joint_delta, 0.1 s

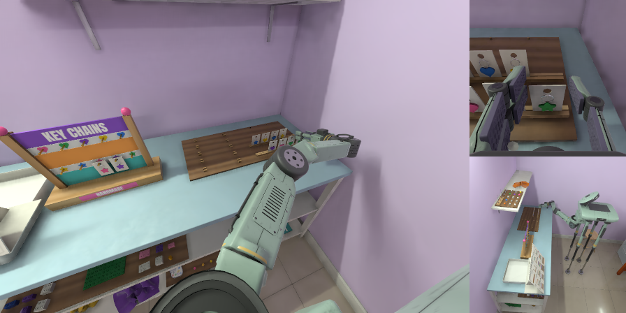R joints 42 93 111 46 144 81 80, 760 -620 88, 94 -1 -34, -1 -100 0, 52. Torso joints 614. Base. Head -21 42. Camera 234 -30 551, 70 -27 -66, -35 -94 0

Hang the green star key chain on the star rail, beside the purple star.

R500500500500500500500490 B500500500 E501500
